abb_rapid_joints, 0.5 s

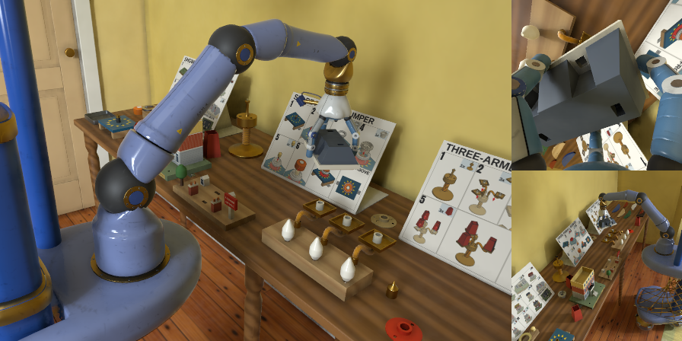R joints 4 37 2 63 -2 79 1, 652 -26 250, -1 0 -100, 100 -4 -1, 114, tips 0 -69 147, 55 28 148, -57 30 148. Torso joints 534. Base. Camera -193 -717 701, 58 68 -44, 77 -63 4
MoveAbsJ [3.7,37.4,2.1,63.1,-1.6,78.6,0.7], vmax, fine, tool0;
g_MoveTo 114.3;
Set_thumb [0.0,-69.3,147.3];
Set_index [55.1,28.4,148.1];
Set_middle [-56.8,30.0,147.8];
Set_torso [534.0];
Set_base [0.0,0.0,0.0];

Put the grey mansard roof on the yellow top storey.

MoveAbsJ [3.6,37.4,2.1,63.2,-1.6,78.9,0.8], vmax, fine, tool0;
g_MoveTo 99.4;
Set_thumb [-2.0,-52.3,148.4];
Set_index [47.6,21.5,148.8];
Set_middle [-41.0,14.4,148.5];
Set_base [-20.4,116.1,-0.2];
